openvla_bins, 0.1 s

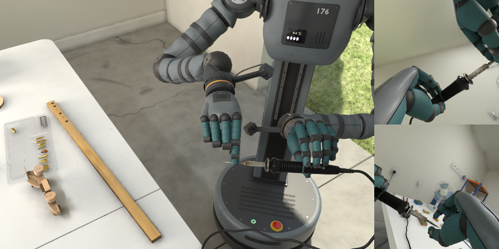R 90 64 724, 10 100 -1, -9 0 -100, 8, tips 15 31 124, 15 64 126, 7 43 74, -10 40 66, -21 39 60. L 226 75 715, -3 73 -68, 3 68 73, 15, tips 15 -30 124, 21 -61 126, 4 -61 126, -13 -59 121, -28 -57 109. Camera 771, 0 -74 -67

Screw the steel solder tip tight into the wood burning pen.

128 128 129 121 128 129 23 128 128 128 128 128 128 128 128 128 128 128 128 128 128 128 128 128 128 128 128 128 2 128 128 128 128 128 128 128 128 128 128 128 128 128 128 128
